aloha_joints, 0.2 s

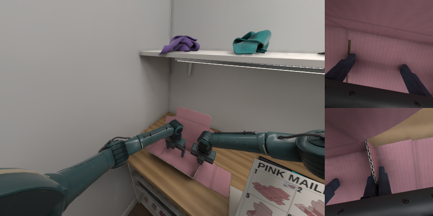R joints 89 8 -126 72 89 -54 83, 528 -54 27, 17 -4 -98, -25 -97 0, 3. L joints 54 12 -60 60 48 -84 21, 561 97 15, 9 -3 -100, -31 -95 0, 95. Torso joints 501. Base. Head 19 31. Camera 110 28 593, 82 28 -51, 32 -95 0
[0.937, 0.217, -1.040, 1.050, 0.834, -1.458, 0.363, 0.86, 1.548, 0.131, -2.199, 1.256, 1.560, -0.937, 1.441, 0.03, 0.501, 0.000, 0.000, 0.000, 0.329, 0.536]

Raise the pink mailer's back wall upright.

[0.922, 0.208, -1.044, 1.010, 0.840, -1.439, 0.354, 0.86, 1.488, 0.129, -2.165, 1.199, 1.527, -0.943, 1.403, 0.04, 0.497, 0.000, 0.000, 0.000, 0.329, 0.536]
